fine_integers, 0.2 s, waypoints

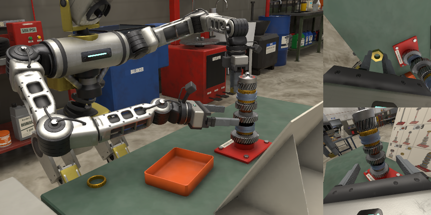R 517 168 885, 58 80 -16, 81 -59 0, 104. L 425 357 913, 0 -1 -100, 77 -63 1, 29. Base. Camera 991 -580 1217, -67 67 -33, 71 70 -4
51698,16775,88461,-18042,-9224,-15350,10400,42476,35703,91299,28306,13442,-11,2927,0,0,0

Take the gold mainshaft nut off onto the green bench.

52477,18933,87941,-18033,-9071,-15459,10400,41793,35843,86236,29217,11300,-30,1942,-16,5,-2
